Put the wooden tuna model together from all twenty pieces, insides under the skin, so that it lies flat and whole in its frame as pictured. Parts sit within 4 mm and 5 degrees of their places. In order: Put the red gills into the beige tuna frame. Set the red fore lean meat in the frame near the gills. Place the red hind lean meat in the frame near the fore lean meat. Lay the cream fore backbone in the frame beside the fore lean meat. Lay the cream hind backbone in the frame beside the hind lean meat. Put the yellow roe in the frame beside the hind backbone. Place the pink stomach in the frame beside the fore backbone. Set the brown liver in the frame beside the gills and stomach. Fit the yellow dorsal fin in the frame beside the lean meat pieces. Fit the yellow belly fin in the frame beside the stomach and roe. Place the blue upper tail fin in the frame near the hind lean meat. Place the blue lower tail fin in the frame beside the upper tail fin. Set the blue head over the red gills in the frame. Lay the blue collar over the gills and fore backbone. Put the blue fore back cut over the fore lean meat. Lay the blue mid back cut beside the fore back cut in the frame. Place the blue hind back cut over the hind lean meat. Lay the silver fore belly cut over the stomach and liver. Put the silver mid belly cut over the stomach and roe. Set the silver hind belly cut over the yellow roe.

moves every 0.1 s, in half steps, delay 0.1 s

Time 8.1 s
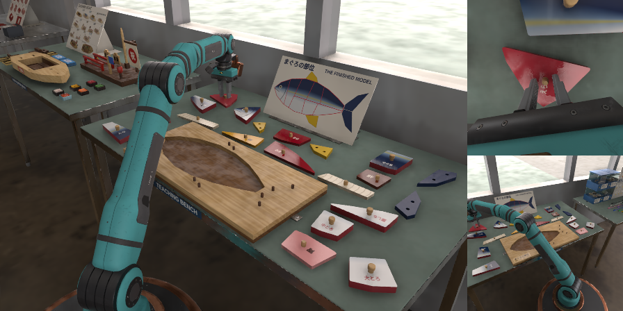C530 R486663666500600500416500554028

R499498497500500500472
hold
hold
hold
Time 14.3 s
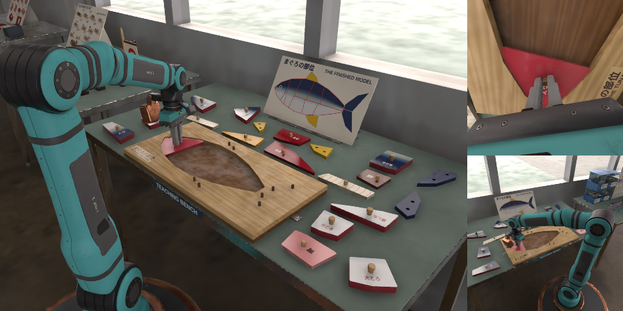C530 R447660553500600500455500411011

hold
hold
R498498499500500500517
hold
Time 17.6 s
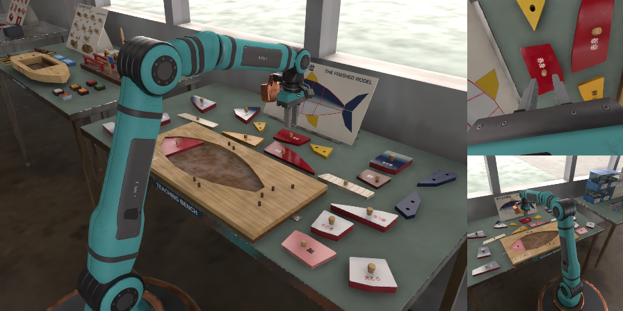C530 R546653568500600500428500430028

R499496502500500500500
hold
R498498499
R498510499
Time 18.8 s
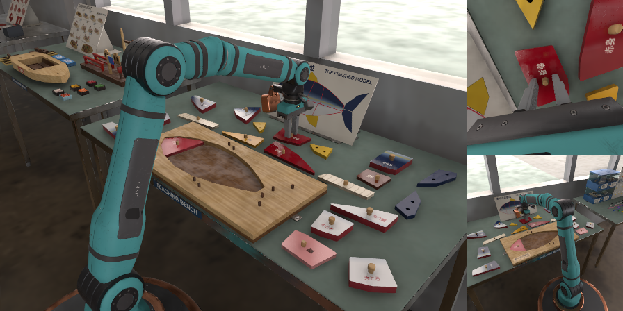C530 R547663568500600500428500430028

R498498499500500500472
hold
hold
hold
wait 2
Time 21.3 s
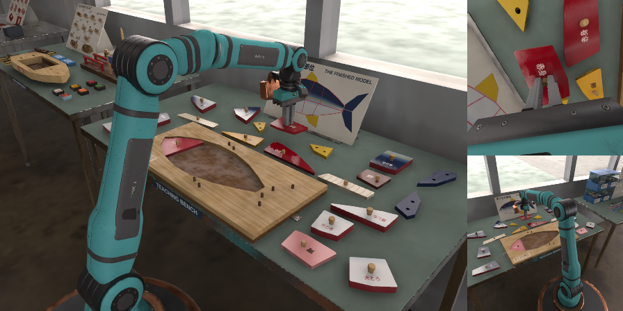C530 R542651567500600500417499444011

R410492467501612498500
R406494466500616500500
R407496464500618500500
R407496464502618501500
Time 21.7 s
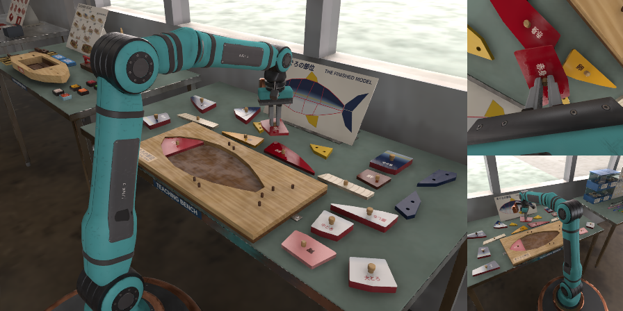C530 R529649562500600500400500498011

R407496464502618501500
R405498463500618500500
R407498464500618500500
R405498463500618500500
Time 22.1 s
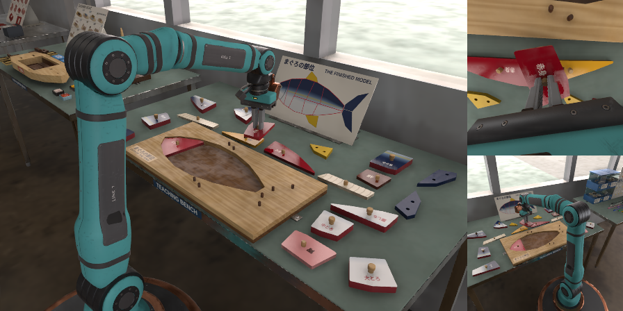C530 R513649556500600500424500565011

R407496464500618500500
R407496464500618500500
R406498466499618502500
R407498464499618502500
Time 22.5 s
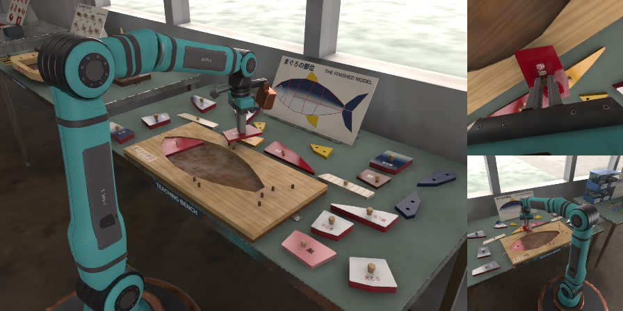C530 R500649551501600500470500595011

R407498464500618500500
R408498465500616500500
R414504467500610500500
R423512471500598500500
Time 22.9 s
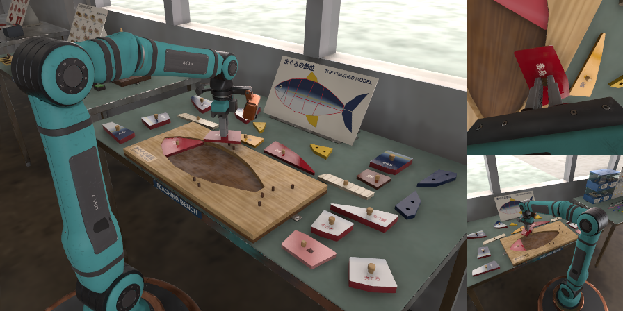C530 R486649545501600500532500595011

R440516476499576502500
R458518482499554502500
R476518490
R487516494500514500500
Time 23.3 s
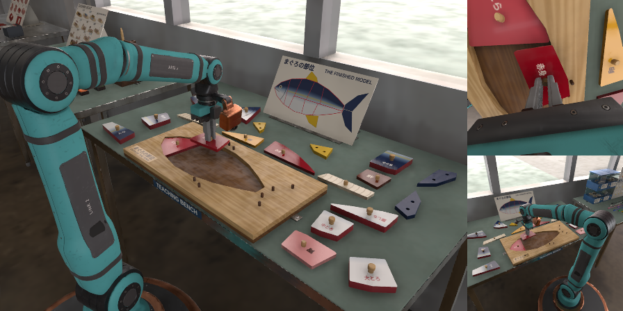C530 R476652541500600500571500570011

hold
hold
R499500497
hold
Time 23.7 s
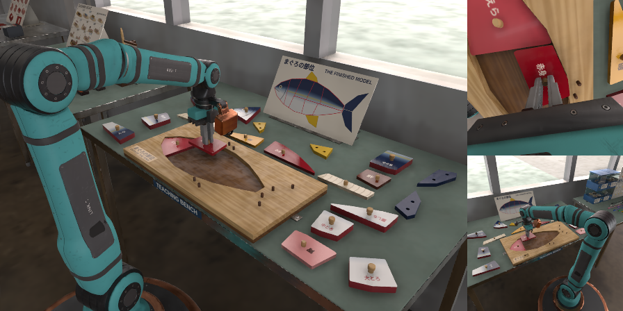C530 R474654541500600500575500566011

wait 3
R501498498
hold
hold
R501500498
R501504498500502500500
R501510498
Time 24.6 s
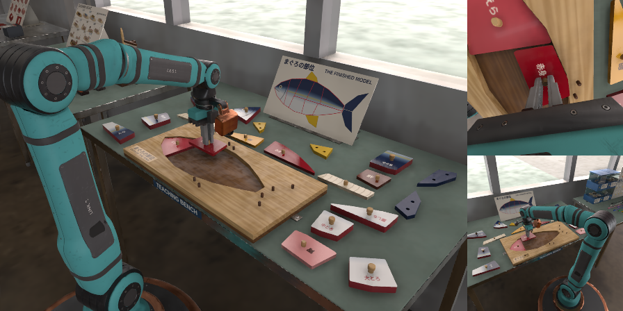C530 R474654541500600500575500566011

R498512499
R498514499
R498514499
R500514500
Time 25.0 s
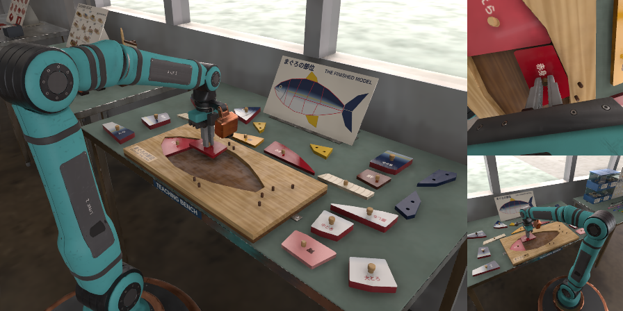C530 R474656541500600500576500565011

R501514498
R500512500
R502510501
R501508503
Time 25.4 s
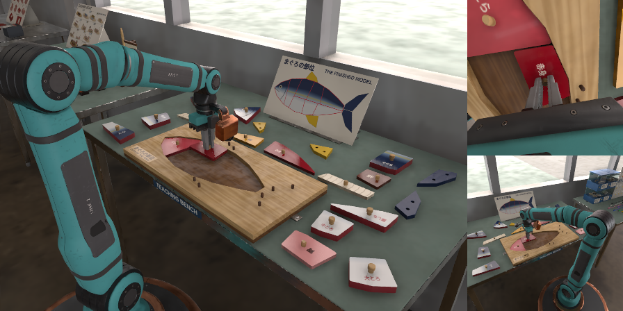C530 R474659541500600500576500565011

R502508501
hold
R500502500
hold
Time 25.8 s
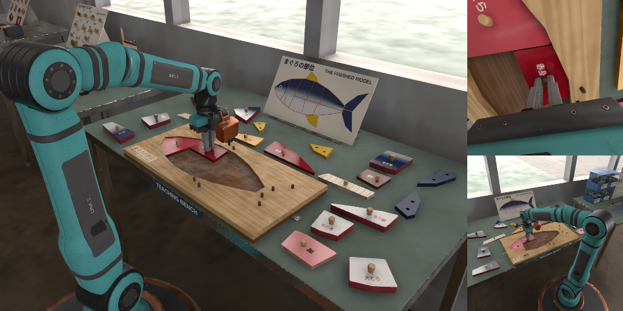C530 R475660541500600499576500565011

hold
R498498499
hold
hold
hold
R501498498500500500517
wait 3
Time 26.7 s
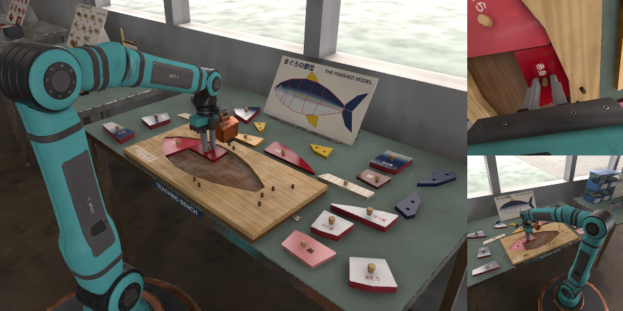C530 R475660541500600499576500565028

R498492499
R498476499
R503462499502500501500
R514454497502502501500
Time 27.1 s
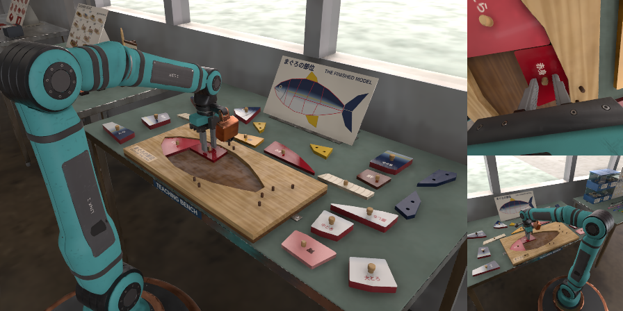C530 R475659541500600499576500565028

R536458498502504501500
R565466496500510500500
R596476494500514500500
R624484491500518500500
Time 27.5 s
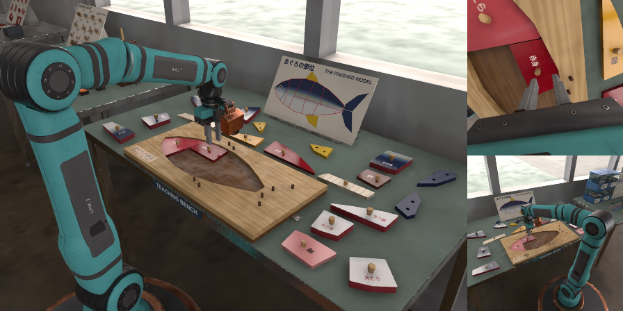C530 R483652541500600500578500562028

R642490490501520498500
R653496490501520498500
R657498490499520497500
R658500488499522497500
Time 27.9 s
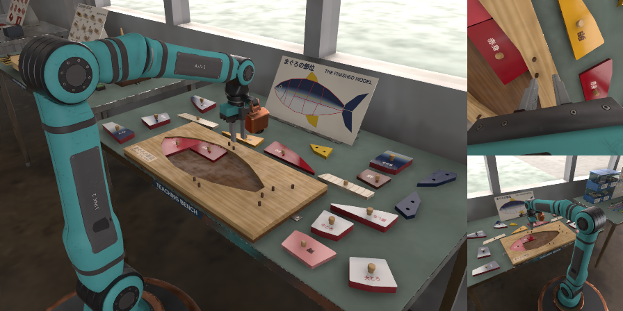C530 R506651540499600500585500553028

R653502488498522499500
R643502488501520498500
R624502491501516498500
R593502492501512498500
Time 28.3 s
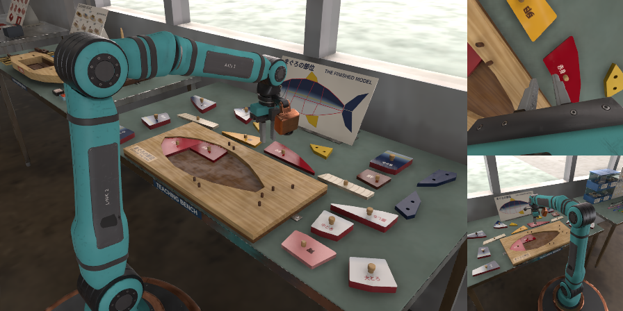C530 R526652538499600500589500545028

R561502496
R531502498
hold
hold
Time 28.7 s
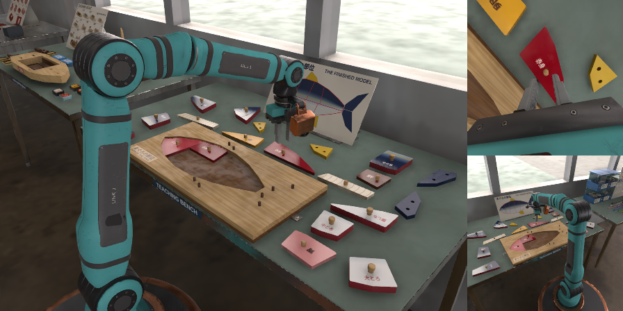C530 R536653538500600500591500541028

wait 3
R496496500500502500500
hold
R496496500
hold
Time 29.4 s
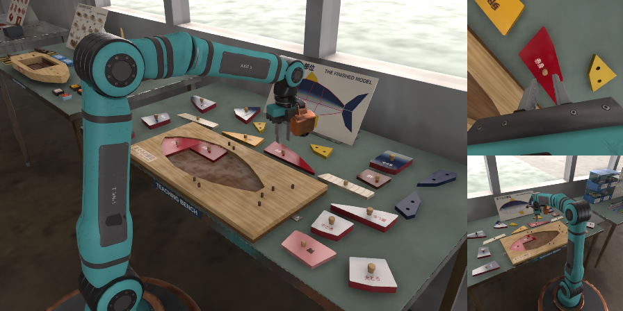C530 R536653538500600500592500540028

hold
R497514501
R498532499
R498550499
R498554499
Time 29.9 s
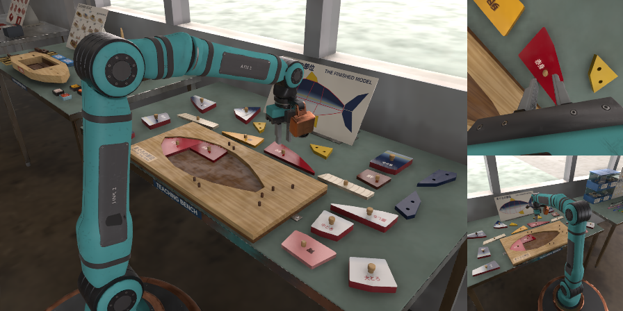C530 R536654538500600500592500540028

R498546499
R498532499
R498516499
R498506499
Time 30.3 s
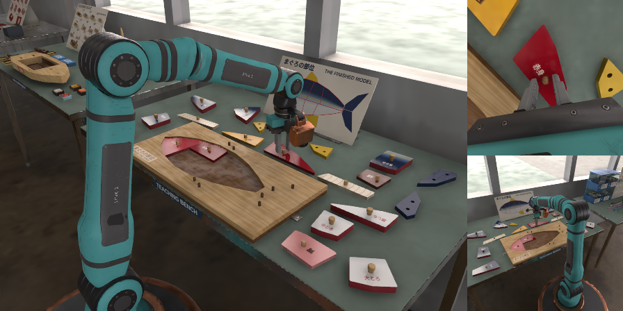C530 R536662538500600500592500540028

hold
R498498499500500500472
hold
hold
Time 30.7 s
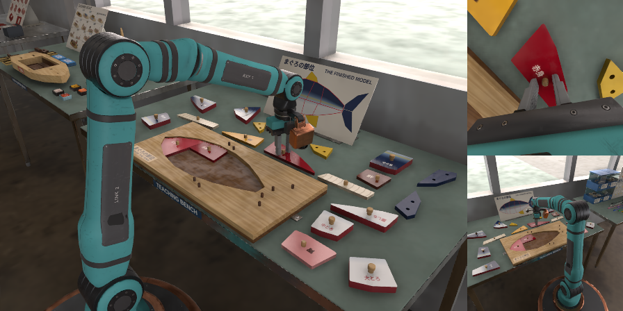C530 R536663538500600500592500540018

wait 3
R498486499
R498474499
R498454499
R496440498
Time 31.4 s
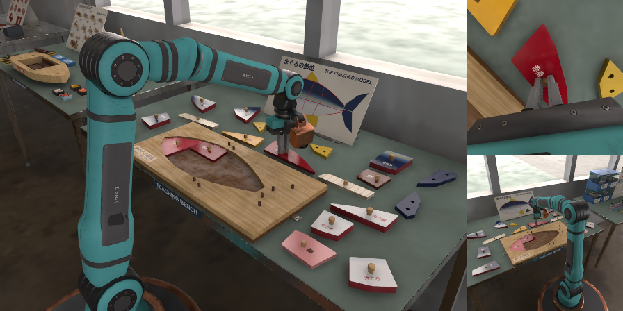C530 R536662538500600500592500540011

R487436494
R473442486
R450456474
R425468461
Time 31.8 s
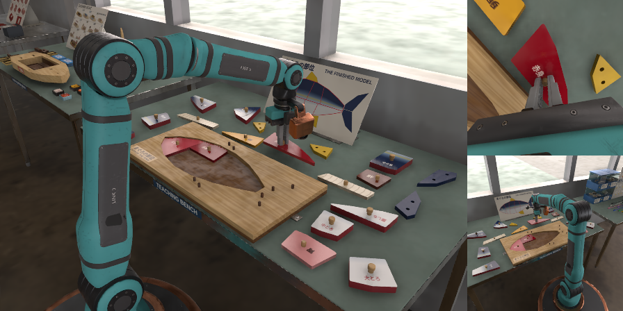C530 R535654537500600500592500540011

R399480447
R379488437
R371492431
R367496429
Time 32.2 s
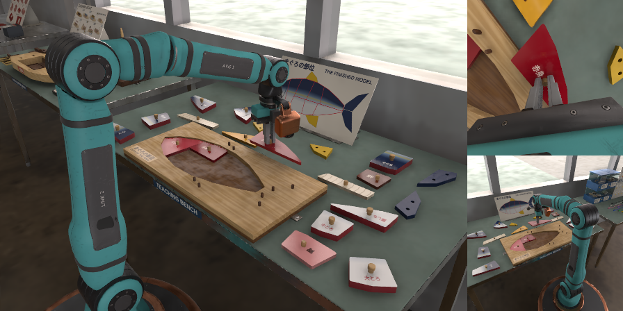C530 R522650530500600500592500540011

R376504433498502499500
R388512441
R415518454
R440520467
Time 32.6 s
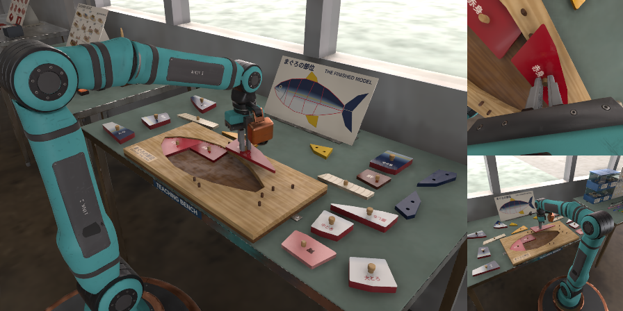C530 R502650520501600500592499539011

R465518480
R482514490
hold
hold
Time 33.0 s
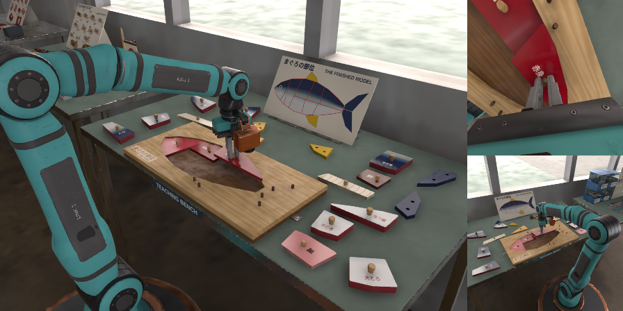C530 R495654516501600500592500539011

R498500499
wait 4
R501498498
hold
hold
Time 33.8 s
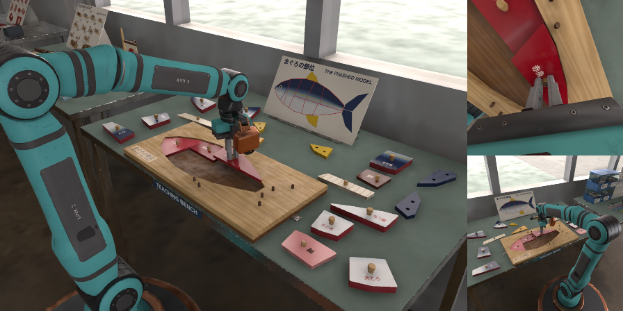C530 R495654516500600500592500539011

R501500498
R502504496
R502508496
R499510497
R499512497
